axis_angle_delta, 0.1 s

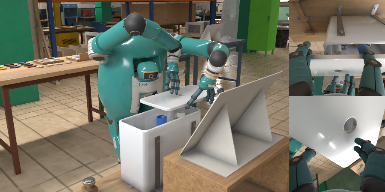R 327 2 362, 30 -33 -90, 89 -24 39, 93, tips 0 -57 145, 12 53 147, -12 52 147. L 481 52 339, -37 -7 -93, 11 -99 3, 126, tips 0 75 145, 12 -74 147, -12 -74 147. Base. Camera 1449 -858 774, -81 51 -29, 54 84 -2

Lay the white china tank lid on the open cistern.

right position: 1.2 0.1 0.7; rotation: 0.36 -0.63 -0.69 2.4; gripper: 7.8; thumb: 0.0 3.5 -0.2; index: 0.0 0.0 0.0; middle: 0.0 0.0 0.0
left position: -1.1 -0.5 0.5; rotation: -0.23 0.54 -0.81 1.5; thumb: 0.0 -0.1 0.1; middle: 0.0 0.3 0.1
base: 0.6 -3.3 0.0
